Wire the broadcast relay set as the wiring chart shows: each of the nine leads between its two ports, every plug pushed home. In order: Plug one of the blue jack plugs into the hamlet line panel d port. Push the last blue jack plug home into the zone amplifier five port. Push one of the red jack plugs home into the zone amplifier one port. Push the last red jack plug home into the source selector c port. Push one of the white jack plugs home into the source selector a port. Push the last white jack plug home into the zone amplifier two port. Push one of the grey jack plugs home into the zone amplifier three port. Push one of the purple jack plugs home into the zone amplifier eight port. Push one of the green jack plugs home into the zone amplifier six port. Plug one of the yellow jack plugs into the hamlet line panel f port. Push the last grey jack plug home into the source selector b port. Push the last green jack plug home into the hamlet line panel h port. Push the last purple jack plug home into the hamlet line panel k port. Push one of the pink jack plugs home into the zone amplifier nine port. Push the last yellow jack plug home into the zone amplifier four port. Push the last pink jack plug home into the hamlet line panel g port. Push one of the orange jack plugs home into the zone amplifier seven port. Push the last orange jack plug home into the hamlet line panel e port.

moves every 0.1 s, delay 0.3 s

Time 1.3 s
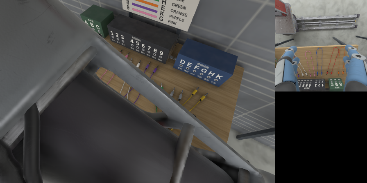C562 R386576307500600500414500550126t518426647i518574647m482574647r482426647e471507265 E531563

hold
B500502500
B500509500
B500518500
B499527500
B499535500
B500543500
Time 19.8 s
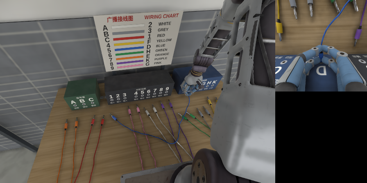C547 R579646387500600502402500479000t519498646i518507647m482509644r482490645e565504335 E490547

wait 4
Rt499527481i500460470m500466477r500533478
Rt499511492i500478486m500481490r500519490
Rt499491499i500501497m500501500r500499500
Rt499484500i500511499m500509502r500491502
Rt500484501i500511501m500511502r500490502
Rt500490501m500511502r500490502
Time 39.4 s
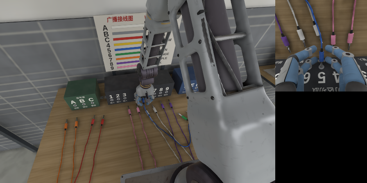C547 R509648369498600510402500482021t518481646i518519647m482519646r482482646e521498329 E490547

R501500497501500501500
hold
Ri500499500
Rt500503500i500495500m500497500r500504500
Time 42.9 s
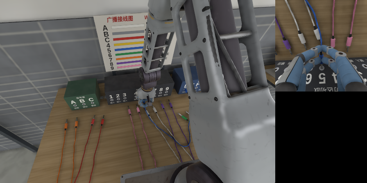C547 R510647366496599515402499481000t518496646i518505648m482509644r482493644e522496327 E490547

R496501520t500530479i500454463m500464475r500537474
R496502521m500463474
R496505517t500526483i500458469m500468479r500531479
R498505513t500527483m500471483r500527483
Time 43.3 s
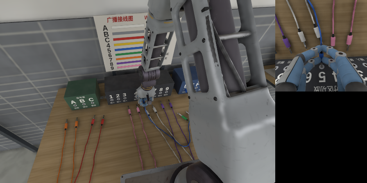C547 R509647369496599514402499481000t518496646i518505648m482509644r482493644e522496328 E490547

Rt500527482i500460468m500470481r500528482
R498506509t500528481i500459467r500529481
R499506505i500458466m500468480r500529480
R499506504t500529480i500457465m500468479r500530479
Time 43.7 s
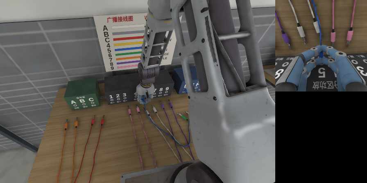C547 R509646372496599513402499481000t519497646i518505648m482506642r482497641e522497328 E490547

Rt500530479i500457464m500467478r500531478
hold
hold
R500501501500500500500
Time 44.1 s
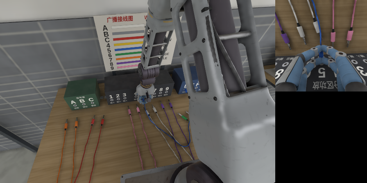C547 R509646371496599514402499481000t519497646i518505648m482506642r482497641e522497328 E490547

hold
hold
hold
hold
R500500500
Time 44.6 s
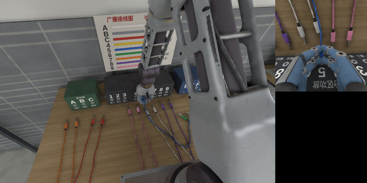C547 R509646371496599514402499481000t519497646i518505648m482507643r482497642e522496327 E490547

Rt500529479i500458464r500530478
Rt500528479m500468477
Rt500527479i500459465m500469477r500529478
Rt500526480i500459465m500470477r500528478
Rt500525480i500460465
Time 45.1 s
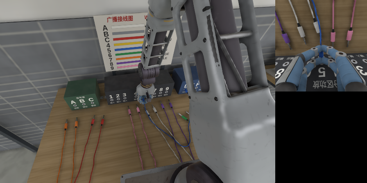C547 R509646371496599514402499481000t519497646i518505648m482506643r482497642e522496327 E490547

Rt500519485i500467473m500476483r500522483
Rt500502495i500488490m500494495r500504496
Rt500484501i500512500m500512503r500484504
Rt500480503i500519503m500518505r500480506
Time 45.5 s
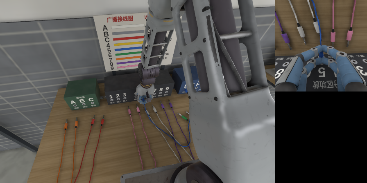C547 R509646371496599514402499481000t519497644i518506647m482506642r482497641e522496327 E490547

Rt500483503
Rt500492502i500511503m500509503r500490503
R500504498498500499500t500499501i500502501m500502501r500498501
R501510495494501498500t500502500i500499499m500498500r500501500
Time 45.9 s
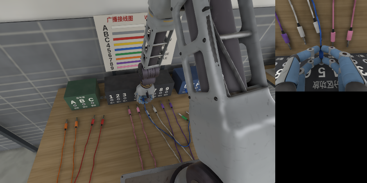C547 R509646371496599514402499481011t519485644i518512645m482514644r482487644e522496327 E490547

R501510495494501498500i500498499r500502500
Rt500502500i500498499m500498500r500502500
Rt500502501i500498500m500498500r500502500
Rm500498500r500502500
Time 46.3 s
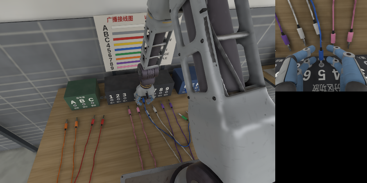C547 R509648370498599510402499482029t519478646i518522648m482523647r482478647e521498329 E490547

hold
Rt500501500i500499500
R501500498501499500500m500499500r500501500
R501500495503499500500t500501500
R501500493504500501500t500501500i500499500m500499500r500501500
R501500493504500502500
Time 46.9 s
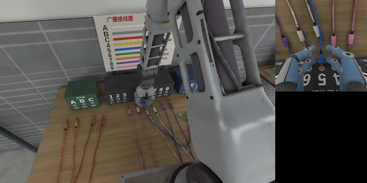C547 R509649369498600508402500482023t519480647i518520647m482519647r482481647e521499330 E490547

R501499496503500502500
hold
R500500500
Rt500501500i500498500r500501500
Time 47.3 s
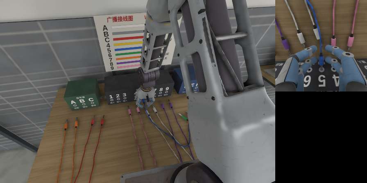C547 R509649367497599513402499481022t519481647i518519647m482519647r482481647e521497328 E490547

Rt500504500i500495500m500496500r500504500
Rt500505500i500494500m500495500r500505500
Rt500505500i500494500m500495500r500505500
Rt500505500i500494499m500495500r500505500
Rt500505500i500494499m500495500r500505500
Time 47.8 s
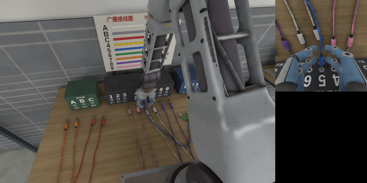C547 R509649366496599514402499481019t519483647i518517647m482518647r482483647e521497328 E490547

Rt500505500i500494500m500499500r500501500
Rt500505500i500495500m500500499r500500499
Rt500505500i500495500
Rt500506499i500494499
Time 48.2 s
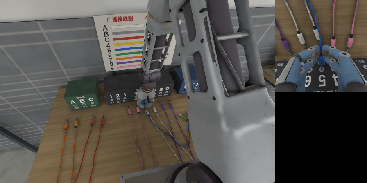C547 R509649366496599514402499481005t519489647i518510647m482514647r482487647e521497328 E490547

Rt500507499i500493499
Rt500505499
Rt500511495i500484492m500486495r500514495
Rt500524486i500467479m500469484r500530484
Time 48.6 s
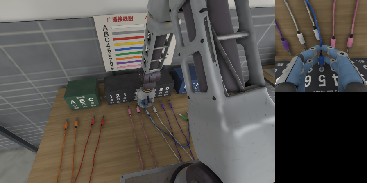C547 R509649366496599514402499481000t519493648i518507648m482515647r482486647e521497328 E490547

R500499500t500533477i500455464m500457471r500542471
R500497501t500532477i500456464m500458470r500542470
R500496502t500530479m500459471
R499498502r500541471
R499499505
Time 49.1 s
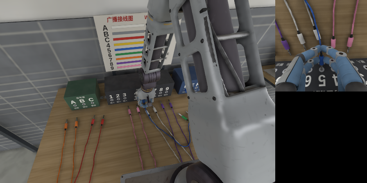C547 R509649366496599514402499481000t519497646i518504647m482512646r482489646e521497328 E490547

R498499509
R497499513
R497499516
R496498519
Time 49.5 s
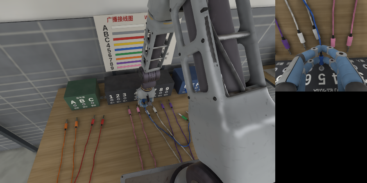C547 R509648367496599513402499481000t519497646i518505647m482511646r482489646e522497328 E490547

R496499521
R496502518t499526483i500460471m500466479r500535478
R496503518t498522486i500465476m500471483r500529483
R497503515t498518490i500470482m500476488r500524488
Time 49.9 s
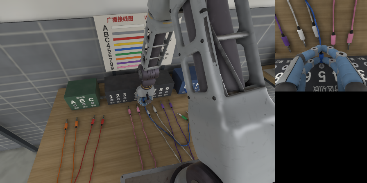C547 R509647370496599513402499481000t520497646i518506647m482510644r482491645e522497329 E490547

R498504509t498514493i500475486m500482492r500518492
R498504508t498510496i500481491m500488496r500512496
R498504508t498505498i500488495m500495499r500506499
hold
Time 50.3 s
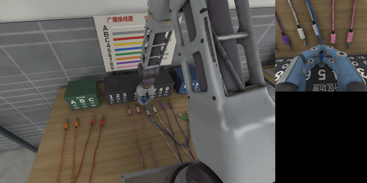C547 R509647371497599512402499481000t520497646i518506648m482509644r482491644e522497329 E490547

hold
hold
R500501501500500500500
hold
hold
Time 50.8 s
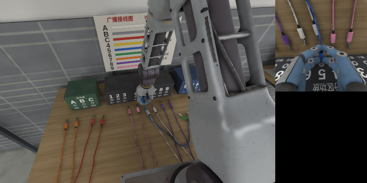C547 R509647370496599513402499481000t520496646i518507648m482510645r482490645e522497328 E490547

hold
hold
R500500500
hold
hold
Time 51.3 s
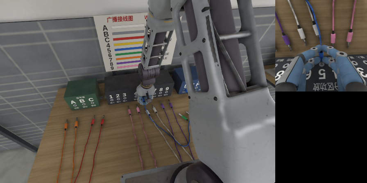C547 R509646370496599513402499481000t520496646i518507648m482510645r482490646e522496328 E490547

Rt499506497
R500500500
hold
hold
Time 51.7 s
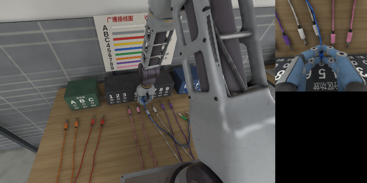C547 R509646370496599513402499481000t519496647i518507648m482509645r482491646e522496327 E490547

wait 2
Rt499505498i500489495m500496499r500504498
Rt499498499i500497497m500501500r500499499
Rt499490500i500507498m500506501r500493501
Rt500487500i500512499m500509501r500491501
Rt500487501m500509502r500490502
Rt500493501r500495501
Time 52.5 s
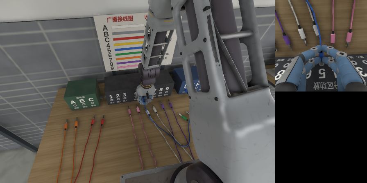C547 R509646370496599513402499481000t519495646i518506648m482509645r482491645e522496327 E490547

Rt500498500m500502500
Ri500501500
R500502499499500499500
R500507498497500498500
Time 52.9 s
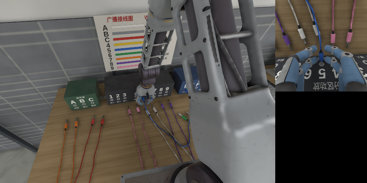C547 R509646370496599513402499481020t518482647i518517647m482518647r482482647e522496327 E490547

R500509498496500498500
hold
R500501500
hold
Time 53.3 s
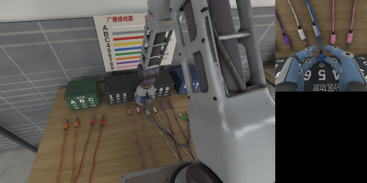C547 R509647369498599511402500481020t518482647i518518647m482518646r482482647e521497328 E490547

hold
R500498498
R501496495t500502500i500498500m500499500r500502500
Rt500505500i500495500m500496500r500505500
Ri500495500r500505500
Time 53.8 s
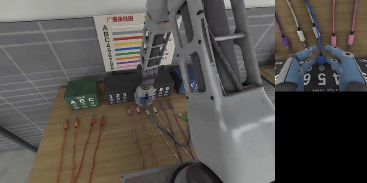C547 R509649369499600509402500481020t518482647i518518647m482518646r482482647e521498329 E490547

Rt500505500i500495500m500496500r500505500
Rt500505500i500495500m500496500r500505500
Rt500505500i500495500m500496500r500501500
Rt500505500i500495500m500501500
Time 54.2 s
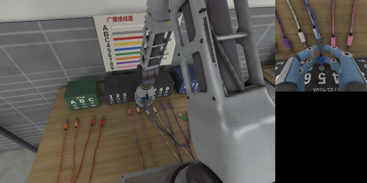C547 R509648368498600509402500481013t518486647i518515647m482516646r482485647e521497328 E490547

Rt500505500i500494500m500501500
Rt500505500i500494500
Rt500506499i500493499
Rt500503499i500492499
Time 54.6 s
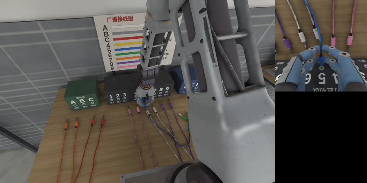C547 R509648368498600509402500481003t518491647i518510647m482514647r482486647e521497328 E490547

Rt500509496i500487494m500490496r500511496
Rt500522489i500471483m500473487r500528486
Rt500532479i500458468m500460474r500541473
Rt500534477i500455464m500458471r500543469
Rt500534477
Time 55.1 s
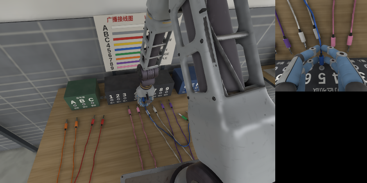C547 R509648368499600509402500481000t518491648i518507648m482514646r482488647e521497328 E490547

Ri500459466
Ri500459467
hold
Rt500532478
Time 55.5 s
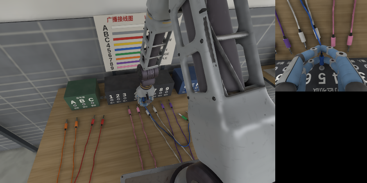C547 R509648368499600509402500481000t519494647i518504646m482513646r482490646e521497328 E490547

hold
R499499501
R499499502
R499500503
R498500506
R498499510
R497499512
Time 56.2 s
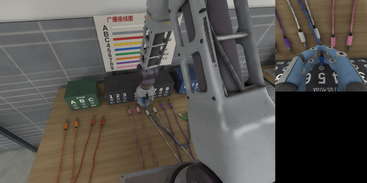C547 R509647368499600509402500481000t519494647i518504646m482513646r482490646e521497328 E490547

R497500512
R496499515
R496499517
R497500514501500501500
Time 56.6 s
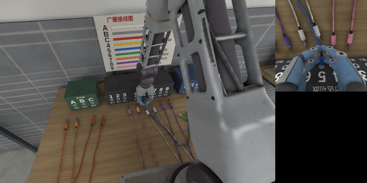C547 R509647370499600508402500481000t519494647i518504646m482512646r482490646e521498329 E490547

hold
R498500504
R499500499
hold
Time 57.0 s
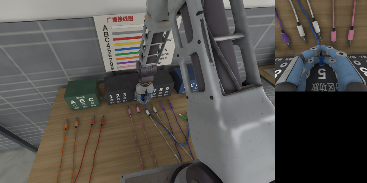C547 R508647373499600508402500481000t519495647i518504646m482512646r482490646e521499330 E490547

hold
R499500500t500531479i500460468m500459472r500541470
R499499500t500522486i500470479m500468481r500532480
Rt500503496i500493494m500488495r500511494
R499497499t500489500i500512500m500504501r500495500
R498489495t500487500i500515501m500506501r500493500
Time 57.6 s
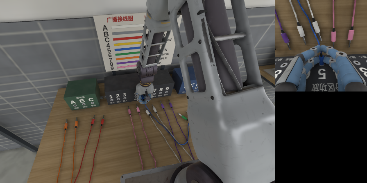C547 R508647372498600509402500481000t519495647i518504646m482512646r482489646e521498329 E490547

R494480488t500493501i500508502m500500501r500501500
R483476481499501500500t500497500i500505501m500502500r500499500
R472478475498502500500t500497500i500504500m500503500r500497500
R462486473497503500500t500494500i500507500m500507500r500492500
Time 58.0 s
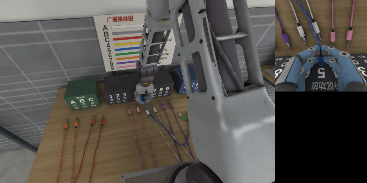C547 R508645371498600509402500481008t519487646i518511645m482514646r482485646e521497328 E490547

R457495473496505499500t500492500i500508500m500509500r500491500
R454500475496505499500i500506500
R454501474496505500500
R455501474496505501500
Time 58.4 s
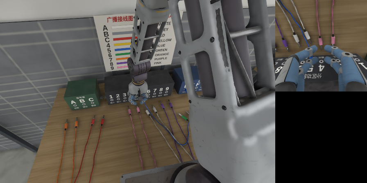C547 R497637362498600507401500484021t519481646i518518646m482518647r482482646e516490318 E490547

R455500474496504501500
R455499474496504500500
R455501474496505500500
R457505476496505500500
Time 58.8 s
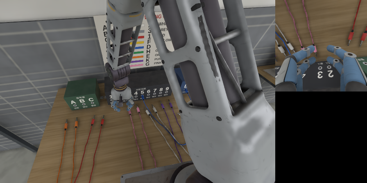C547 R478637350500600502400500492032t519476646i518523646m482524647r482476647e504491312 E490547

R460510478496504500500
R471514483
R482516489
R492511496500500501500
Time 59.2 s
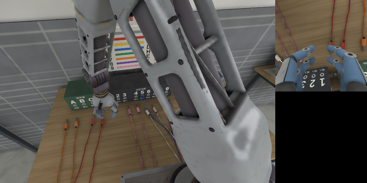C547 R459637339500600496400500499032t519476646i518524646m482524647r482476647e493493307 E490547

R497504499
hold
hold
R501508501t500501500i500499500m500498500r500502500
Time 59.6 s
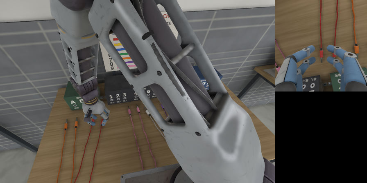C547 R450643334501600494400501500032t519476646i518524646m482524647r482476647e486498306 E490547

R501517501t500504500i500495500m500495500r500505500
R500523502
R500524502t500504500
R500523502t500506498i500491497m500490497r500510497
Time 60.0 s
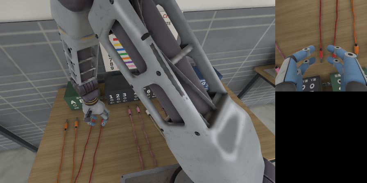C547 R450644334500600494400500500032t519476646i518524646m482524647r482476647e485499307 E490547

R500518501t500500501i500499500m500499500r500501500
R500510501t500503500i500495499m500495499r500505499
Rt500498501i500504501m500504501r500496501
Rt500502500i500499501m500500502r500500502
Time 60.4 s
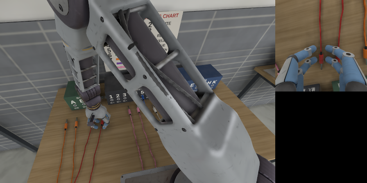C547 R450654335500600494400500500021t519481646i518518646m482518646r482482646e481506311 E490547

Rt500504500i500498501m500499502r500501502
hold
Rt500504500i500495500m500497501r500503501
Rt500504500i500495500m500496501r500504501
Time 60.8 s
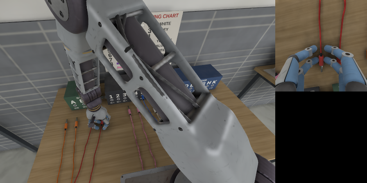C547 R450656335500600495400500500019t519482646i518517646m482515645r482485645e480507312 E490547

Rt500504500i500495500
Rt500504500i500495500m500501500r500499500
R501505500t500504500i500495500
Rt500504500i500495500
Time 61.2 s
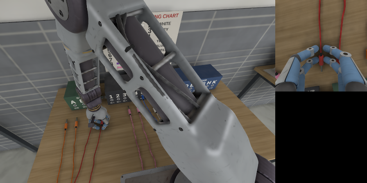C547 R450656335500600495400500500009t519487646i518512647m482514646r482486646e480507312 E490547

Rt500504501i500496500
Rt500504500i500495500m500502501r500498501
Rt500506500i500494500
Rt500507499
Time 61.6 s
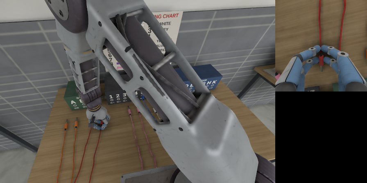C547 R450656335500600495400500500000t519492646i518507647m482514646r482486646e480507312 E490547

Rt500508496i500489495m500493498r500507498
Rt500521488i500471482m500474488r500526488
Rt500531479i500458467m500460475r500539475
R502497501t500532478i500456464m500459472r500541472
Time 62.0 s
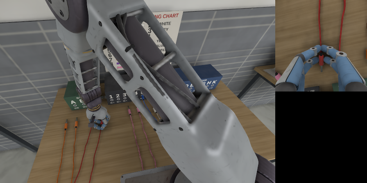C547 R450656335500600495400500500000t519494648i518506648m482515646r482485646e480507312 E490547

R503486502
R506472505m500461473
R510462510500499500500
R515466516500495500500
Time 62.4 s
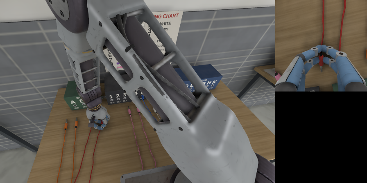C547 R450656335500600494400500500000t519497646i518505647m482511645r482488645e481507312 E490547

R521481522501488500500
R523498526501487500500
R519508526500490500500
R513513524500494500500
